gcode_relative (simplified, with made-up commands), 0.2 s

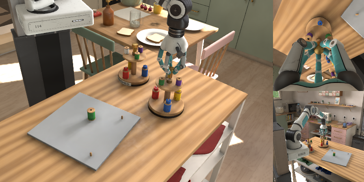R 638 357 193, 0 0 -100, -98 -19 0, 24, tips 0 -20 145, 19 -6 146, 12 16 146, -11 16 146, -18 -6 147. Base. Camera 1370 -234 754, -69 41 -59, 48 88 5

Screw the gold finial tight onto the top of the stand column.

G91 G1 X0.1 Y0.4 Z-5.1 A0.0 B0.0 C0.0 S9.1
